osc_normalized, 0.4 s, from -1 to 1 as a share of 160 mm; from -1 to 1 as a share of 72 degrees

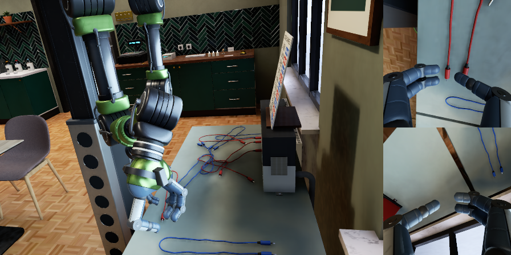R 320 -538 297, 15 -6 -99, 47 88 2, 24, tips 0 -21 129, 12 20 130, -12 20 131. L 148 -140 45, -5 -13 -99, 98 16 -7, 24, tips 0 21 130, 12 -21 131, -12 -20 131. Base. Camera 512 -962 679, -24 90 -36, 97 21 -11

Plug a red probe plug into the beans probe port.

[0.000, 0.002, 0.001, 0.000, 0.000, 0.000, 0.61, 0.000, 0.000, 0.000, 0.000, 0.000, 0.000, 0.000, 0.000, 0.000, 0.001, -0.115, -0.202, 0.001, 0.001, 0.015, 0.61, 0.000, 0.000, 0.000, 0.000, 0.000, 0.000, 0.000, 0.000, 0.000, 0.000, 0.000, 0.000]
